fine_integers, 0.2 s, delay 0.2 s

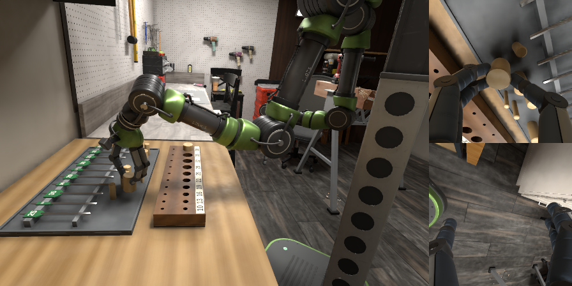R 416 -229 691, 37 -5 -93, 84 -41 36, 126, tips 0 -75 146, 12 74 147, -12 74 147. L 426 572 860, 0 0 -100, 98 18 0, 24, tips 0 19 143, 12 -22 147, -12 -21 146. Base. Camera -89 927 1177, 53 -78 -34, -81 -58 6
41612,-22936,69135,24087,15470,4270,12610,0,-7486,14559,1152,7369,14672,-1151,7368,14672,42555,57237,86046,-20165,-24085,-61,2351,0,1949,14337,1151,-2167,14691,-1152,-2057,14626,0,0,0

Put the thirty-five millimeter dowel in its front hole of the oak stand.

41609,-22935,69133,24079,15467,4269,12610,0,-7483,14560,1151,7361,14675,-1152,7361,14675,43430,49212,89873,-21125,-23101,213,892,0,-2059,11635,1151,1654,12594,-1151,1650,12631,-1,-1,0
